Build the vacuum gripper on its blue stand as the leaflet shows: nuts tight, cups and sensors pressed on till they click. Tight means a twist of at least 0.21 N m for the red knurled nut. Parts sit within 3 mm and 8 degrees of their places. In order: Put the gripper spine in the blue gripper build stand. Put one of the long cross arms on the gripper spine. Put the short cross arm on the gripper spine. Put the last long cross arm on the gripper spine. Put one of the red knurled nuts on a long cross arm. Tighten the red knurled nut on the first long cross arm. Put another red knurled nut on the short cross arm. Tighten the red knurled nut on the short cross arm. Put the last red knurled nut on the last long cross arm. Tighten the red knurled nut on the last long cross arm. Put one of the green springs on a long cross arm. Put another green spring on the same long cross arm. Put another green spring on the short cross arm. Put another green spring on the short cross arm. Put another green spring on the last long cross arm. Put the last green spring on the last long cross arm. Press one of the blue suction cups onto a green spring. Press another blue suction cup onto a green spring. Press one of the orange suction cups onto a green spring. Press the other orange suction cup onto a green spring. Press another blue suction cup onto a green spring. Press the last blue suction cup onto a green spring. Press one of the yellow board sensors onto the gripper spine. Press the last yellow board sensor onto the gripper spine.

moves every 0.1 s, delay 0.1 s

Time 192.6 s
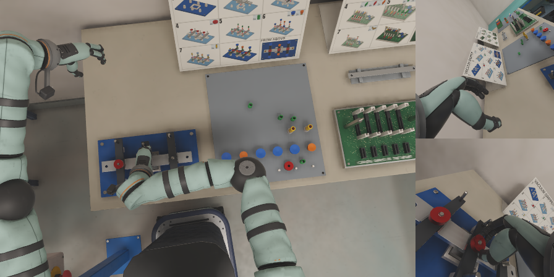C580 R451747275500600500505500600015t503525603i520555605m505551604e524696260 L426687328500600500421500438050t513492605i520429606m505429606e399661245

R496498497500491500500t502498500i500502500m500502500
R498499497499474500500t503498500i500503499m500502499
R499499498499458500500t506494501i500505500m500506500
R500499498499453500500t510494501i500505500m501507500
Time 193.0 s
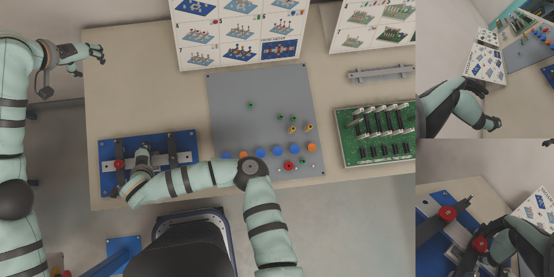C580 R450747275500600500486500599021t502522602i520557605m505555604e528696261 L425687328500600500421500438050t513492605i520429606m505429606e399661245

R500499498499452500500t511494502m501507501e531486506
R500498499500452500500t506498501i500501500m500503501
R501498500500459501500t502500501
R501498500499477501500m500499500
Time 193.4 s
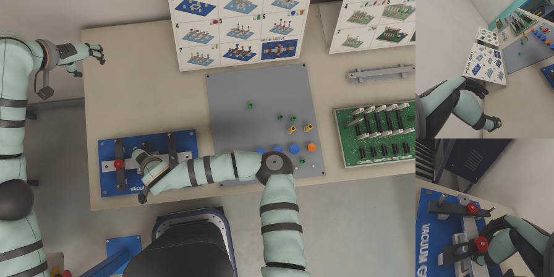C580 R450747274501600501419501558033t513516604i520562605m505562605e542689263 L425687328500600500421500438050t513492605i520429606m505429606e399661245

R501498500499493501500
hold
hold
R501498499500501500500t500504500i500497500m500496500
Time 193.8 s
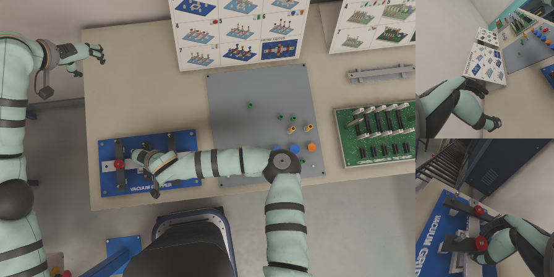C580 R450747275500600500412500547032t513517605i520562605m506562605e543689264 L425687328500600500421500438050t513492605i520429606m505429606e399662245

R501498499500503500500t500506500i500495500m500495500
R501498499500506500500m500495500
R501499499500510500500t499500500i500495500m500495500
R501499499500516500500t500506498i500497499m500497499
